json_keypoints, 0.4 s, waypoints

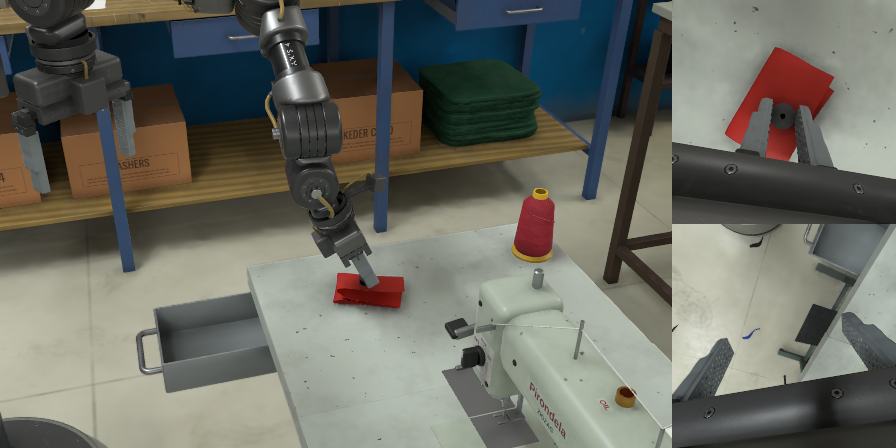R 449 87 453, 0 0 -100, 0 100 0, 110. L 580 472 143, 24 35 -90, 82 -57 0, 24. Camera 1221 -379 885, -55 66 -52, 77 64 0
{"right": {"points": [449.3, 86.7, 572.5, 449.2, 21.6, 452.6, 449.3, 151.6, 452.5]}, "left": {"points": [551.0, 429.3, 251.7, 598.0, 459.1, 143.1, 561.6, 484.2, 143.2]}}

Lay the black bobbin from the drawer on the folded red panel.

{"right": {"points": [448.8, 86.8, 572.8, 448.8, 21.8, 452.9, 448.8, 151.8, 452.8]}, "left": {"points": [552.7, 426.8, 236.5, 597.9, 456.7, 127.6, 565.3, 479.2, 127.4]}}
